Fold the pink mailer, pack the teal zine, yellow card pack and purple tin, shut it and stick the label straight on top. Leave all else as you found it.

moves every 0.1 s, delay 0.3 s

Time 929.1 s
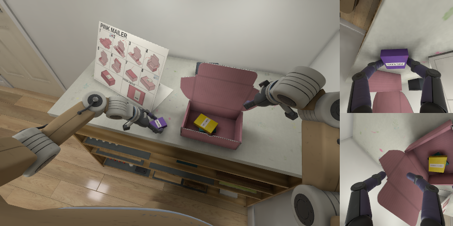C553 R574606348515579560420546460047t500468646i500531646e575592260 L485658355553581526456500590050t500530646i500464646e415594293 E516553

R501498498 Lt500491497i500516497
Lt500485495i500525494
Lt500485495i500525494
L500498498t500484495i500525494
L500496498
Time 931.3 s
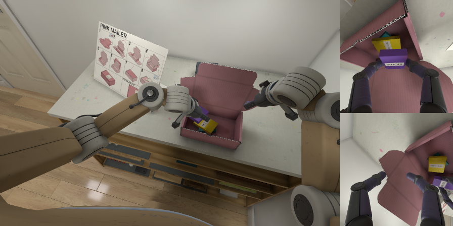C553 R574606348515579560420546460047t500468646i500531646e574592260 L530636352540582542427501568044t500526646i500466646e448590299 E516553

L499516501501499499500
L498508499
L498504499
hold
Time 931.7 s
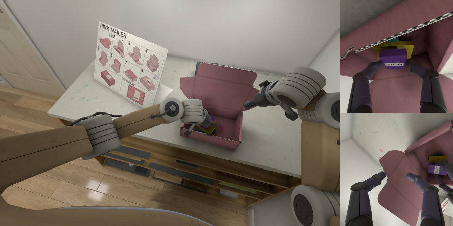C553 R574606348515579560420546460047t500468646i500531646e574592260 L537649353537582545423500564044t500526646i500466646e456587299 E516553

hold
L499500499
hold
L499498499
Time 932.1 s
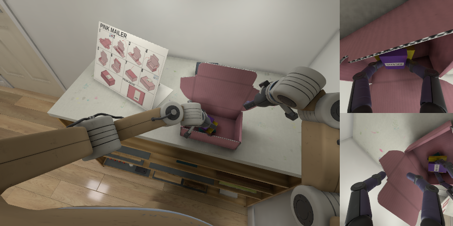C553 R574606348515579560420545460047t500468646i500531646e574592260 L537651354537581545423500564044t500526646i500466646e456588299 E516553

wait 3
R500497498500499501500 Lt500487496i500521495
R500496498500498503500 Lt500494499i500509499
R500497498 Lt500501500i500499500
L499496499t500503500i500497500
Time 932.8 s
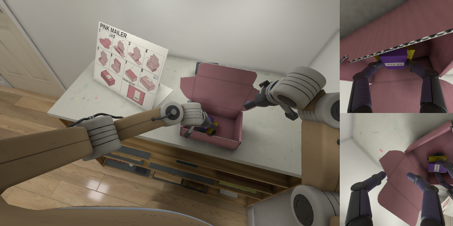C553 R574606348515579560420545460047t500468646i500531646e574592260 L537651353537581545423500564044t500526646i500466646e456588299 E516553

L499484499t500505500i500496500
L497471498t500512500i500493500
L490462497498500499500t500510500i500496500
L482458496497499499500t500506500i500501500
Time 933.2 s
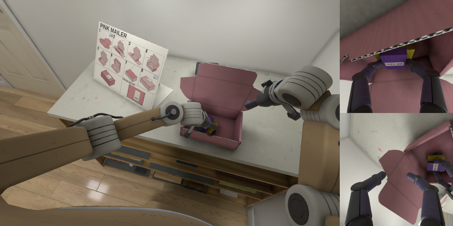C553 R574606348512579560420543459047t500468646i500531646e572592260 L537650353537581545423500564049t500529646i500463646e456588299 E516553

L477457499502500499500
L476459503508503500500
L480465506512505503500
L487473509513507507500
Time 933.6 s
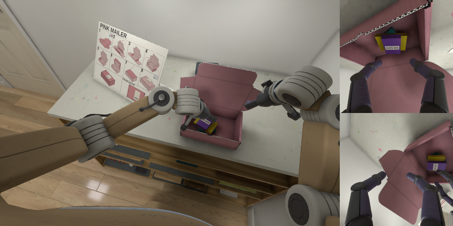C553 R574606348512579560420543459047t500468646i500531646e572592260 L532634352538581544423502563063t500539646i500460647e451589299 E516553

L491476511514507509500
L491477512513507511500
L492477512509507513500
L492477512505508515500
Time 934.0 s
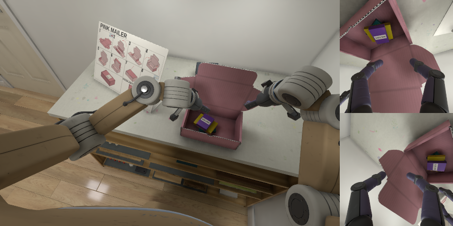C553 R574606348512579560420543459047t500468646i500531646e572592260 L525620356538575554428486569061t500539646i500461647e444590301 E516553

L494480509502507514500
L495484506500506511500
L495486505499505509500
L495488505499505508500
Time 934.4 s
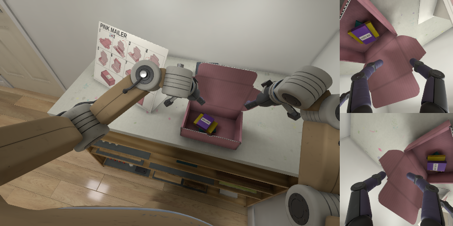C553 R574606348512579560420543459047t500468646i500531646e572592260 L522611362530575560441465573061t500539646i500461647e447586304 E516553

L497492502500503505500
hold
hold
hold
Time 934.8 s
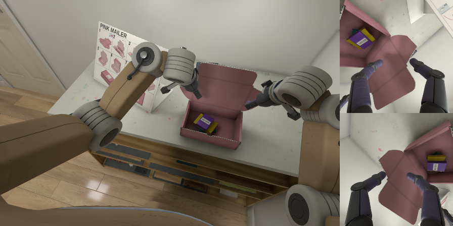C553 R574606348512579560420543459047t500468646i500531646e572592260 L520606364525579557453459578061t500539646i500461647e456582304 E516553

hold
hold
R498498499 L498498498
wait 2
L499498499
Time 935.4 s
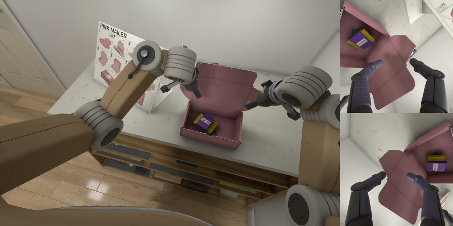C553 R574606348512579560420543459047t500468646i500531646e572592260 L520606364525578557452459578061t500539646i500461647e456582304 E516553

hold
R500498501 L500498501t500495500i500505500
R503499511500499500500 L503499510500501499500
R506500522 L505500521500502498500t500495500i500505500
R507502527500499499500 L506502527500502499500
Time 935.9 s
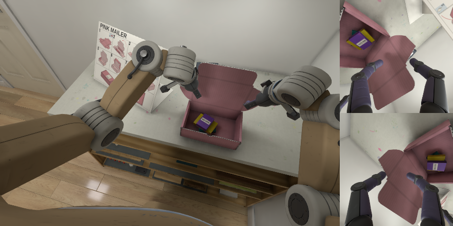C553 R574606348512579560420543459047t500468646i500531646e572592260 L519606364525579557452459578061t500539646i500461647e456583304 E516553

R507505526 L507504527499502499500t500493498i500510498
R506511520 L506510520t500496499i500505499
R504518512 L504517512500501500500t500501500i500500501
R501523505 L502523505t500503501i500496501
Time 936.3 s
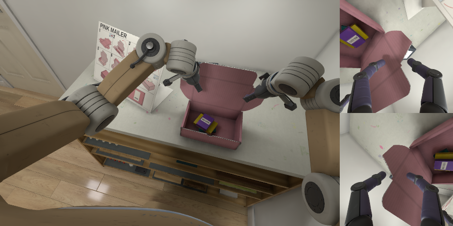C553 R576607357512579560421544458047t500468646i500531646e579587264 L522607373526579556454460579050t500533646i500467647e454576310 E516553

R499524501501501501500 L501524501500499499500
R498516499502506505500 L500516498498494495500i500499500
R498504497503511509500 L499504497496489491500
R497496496503514511500 L499497496495486489500
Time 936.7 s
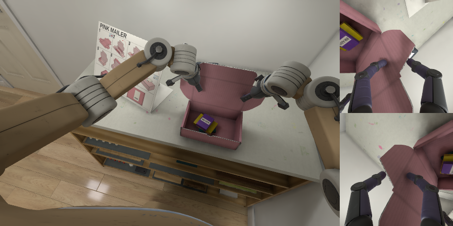C553 R577616363512579560421544458047t500468646i500531646e586583266 L524616379527579555454460580046t500532646i500469647e453572313 E516553

R497496496502515512500 L499495495495485489500
R498496496502515512500 L499496495495485490500
R498496496502515512500 L499496495495485489500
R498496496502515512500 L499495495495485489500
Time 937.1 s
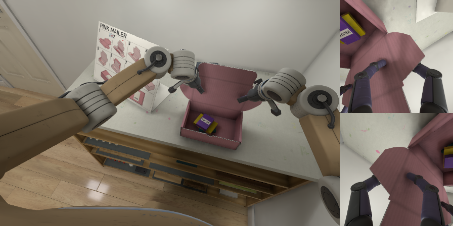C553 R576618362511579561408532476047t500468646i500532646e585586264 L524618378528579555435474571047t500533646i500468647e453576310 E516553

R498495496503515511500 L498496496495485490500
R498496495503516511500 L498496496495484489500
R498496495503516512500 L498496495495484489500t500499500
R498496495502515512500i500498500 L499495495495485489500i500502500
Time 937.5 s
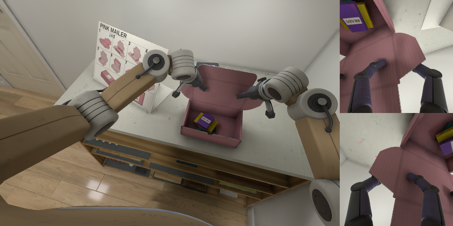C553 R576617361511579560402517495048t500468646i500533647e583588262 L524617376528579554420488559049t500533646i500467647e453578308 E516553

R498496496502515511500 L499496495496485489500
R497496496503516511500 L499497495496484489500
R497497495503516512500 L499498495495485489500
R496498495503515512500 L500498495495485489500i500502500
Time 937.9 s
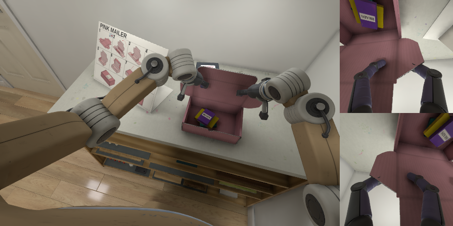C553 R575616359510579560402500517048t500468646i500532647e580590261 L524616375528579554408506539048t500532646i500468647e454582305 E516553

R496498496503515512500 L500499494495484489500
R496498496502515512500 L501501494495484489500i500502499
R496498496502515511500 L501503494495485489500
R495498497502512509500 L501506493496489492500
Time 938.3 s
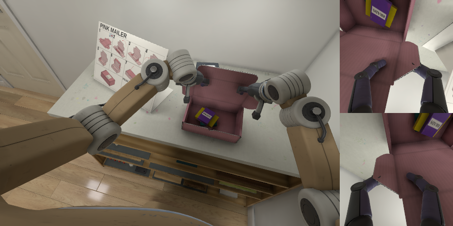C553 R574616358510579561409482538046t500468646i500531647e578592259 L524616373529579554404523517047t500533646i500468647e455585302 E516553

R494497497502508507500i500502501 L502509491497494495500i500499500
R492498497501503503500i500504501 L503512488500502500500
R490498496500498499500t500501500 L505514486503510505500t500498500i500498501
R491498497500495497500t500502500i500505501 L505514487505515508500
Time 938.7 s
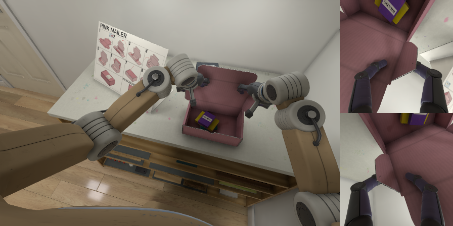C553 R573616357510579561422468554045t500467646i500528646e576593258 L524618371529579554407536498046t500533646i500471646e455587299 E516553

R492498498500494496500t500503500i500505500 L504513488506516509500
R493497498499494496500t500504500i500501500 L502511490506516510500
R494497498499495497500t500505500 L501508492505515509500t500497499
R496498499500497499500 L500504495503509505500
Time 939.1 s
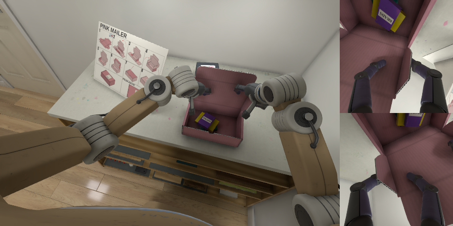C553 R570615356509579561420469552050t500465647i500532647e575594257 L526624366531579553405528513048t500533646i500468647e453589298 E516553

Rt500505499i500499500 L500501497501504502500
Rt500505499
R499498499t500506499 Lt500497500
Rt500505499
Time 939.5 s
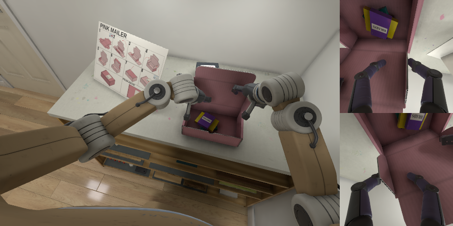C553 R568615356508579561417471548050t500466647i500533647e574594257 L527627364531579553406517531048t500533646i500468647e451589299 E516553

hold
hold
Rt500504499
Lt500493500
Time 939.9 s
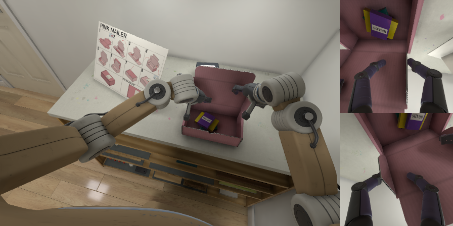C553 R568615356508579561417471548048t500468646i500532647e574594257 L527627364531579553406517531048t500533646i500468647e451589299 E516553

Lt500494502
Rt500503499
hold
hold
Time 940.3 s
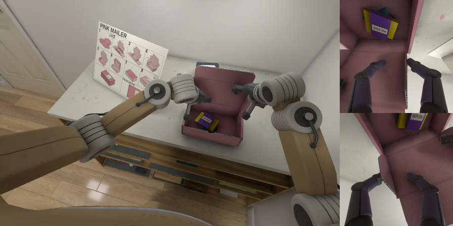C553 R568615356508579561417471548047t500469646i500532647e574594257 L527627364531579553406517531045t500530647i500468647e451589299 E516553

hold
hold
Rt500502500
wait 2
R499500499 L497499500t500493498i500505500
R499501499t500503499 L495499501
R499502498 L494500501i500505500
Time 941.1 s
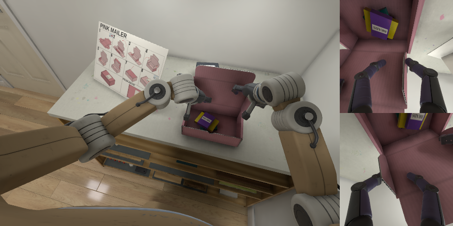C553 R568615356508579561417471548048t500468646i500532647e574594258 L527627364531579553406517531044t500529648i500468647e451589299 E516553

R499502498 L494500500i500505500
R499502499 L494500500i500505500
R500502499 L495499500i500505500
R500501499 L496499501i500505500
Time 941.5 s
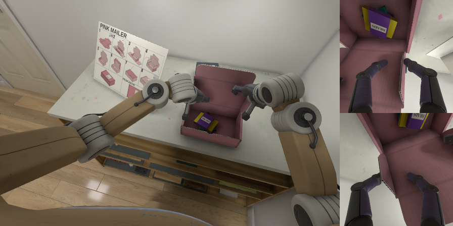C553 R568616356508579561417471547048t500468646i500532647e575594257 L526628364531579553406517531035t500524647i500473647e450590299 E516553

R500501499 L496499501i500505500
L496499500i500505500
R499500499t500502500 L497499500i500505500
L498499500i500505500
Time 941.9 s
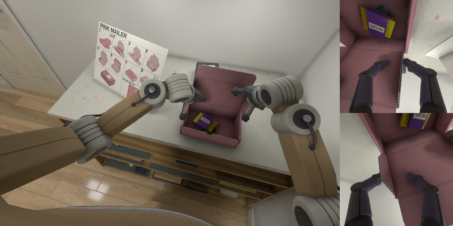C553 R568617356508579561417471547048t500468646i500532647e575594257 L524628365531579553406517531028t500523647i500478647e448590299 E516553

L498499499i500505500
Li500506500
Li500506500
Li500506500
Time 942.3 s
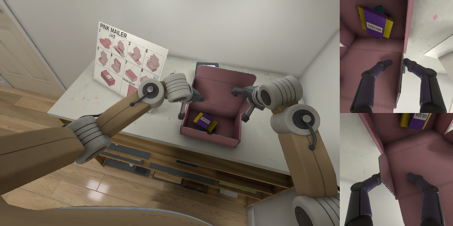C553 R568618356508579561417472547047t500468646i500532647e575594257 L523628365531579553406517531022t500523647i500484647e448590299 E516553

Li500506500
Lt500496499i500504498
Lt500487496i500515492
Rt500501501 Lt500477490i500526482
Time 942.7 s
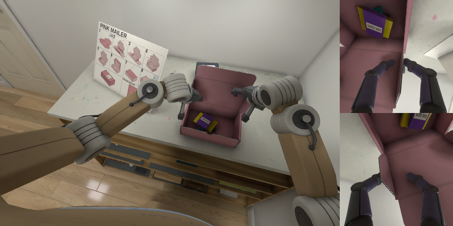C553 R568618356508579561417472547047t500468646i500532647e575594257 L522628365531579553406517531015t500523647i500491647e447591299 E516553

Lt500473486i500531476
Li500527480
Lt500476488i500528480
R499499497 L500498498501500499500
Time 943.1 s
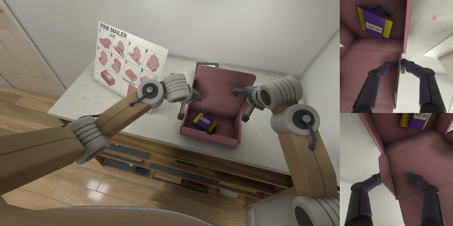C553 R568618356508579561417472547047t500468646i500532647e575594257 L522628365531579553406517531000t500516645i500501642e447591299 E516553

R495501491502499499500t500502499 L501501496505500498500
R491503485503498499500 L501504492510501498500
R491505484504497499500 L499506490512501498500e479502502
R494507487504497499500 L499508490512501497500e480500504
